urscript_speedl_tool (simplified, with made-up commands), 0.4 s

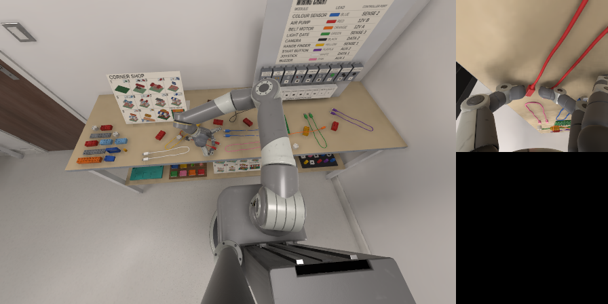R -90 818 469, 44 90 0, 14 -7 99, 22, tips 0 -23 157, 30 123 158, 0 22 160, -30 125 157. Base. Head -4 62. Camera 825, 0 88 47, 100 0 0

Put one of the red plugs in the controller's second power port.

speedl(in_tool([0.000, 0.001, 0.000, 0.00, 0.00, 0.00]), a=5)
rq_move(233)
set_thumb([0.000, 0.010, 0.000])
set_index([0.000, 0.000, 0.000])
set_middle([0.000, -0.012, -0.002])
set_ring([0.000, 0.000, 0.000])
set_base([0.000, 0.000, 0.000])
set_head([0.00, 0.00])
